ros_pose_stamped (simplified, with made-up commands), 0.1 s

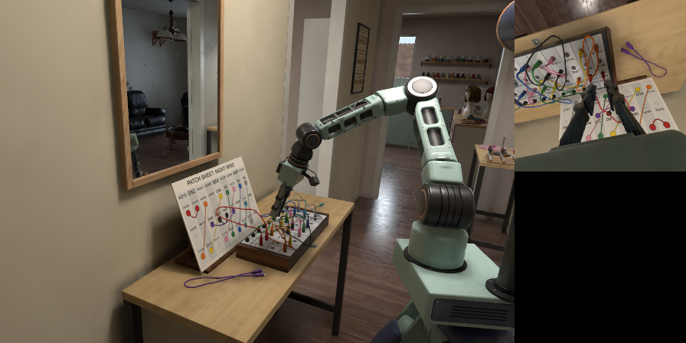R 450 -260 991, 31 -14 -94, 37 93 -1, 24. Base. Camera 430 883 1450, 8 -96 -28, -100 -9 3
pose: {position: {x: 0.4497, y: -0.2604, z: 0.9906}, orientation: {x: 0.184, y: 0.968, z: -0.039, w: 0.166}}
gripper: {position: 0.0244}
base: {forward: 0.0000, left: 0.0000, turn_left: 0.000}

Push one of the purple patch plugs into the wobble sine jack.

pose: {position: {x: 0.4546, y: -0.2434, z: 0.9936}, orientation: {x: 0.138, y: 0.985, z: -0.019, w: 0.105}}
base: {forward: 0.0001, left: 0.0001, turn_left: 0.000}
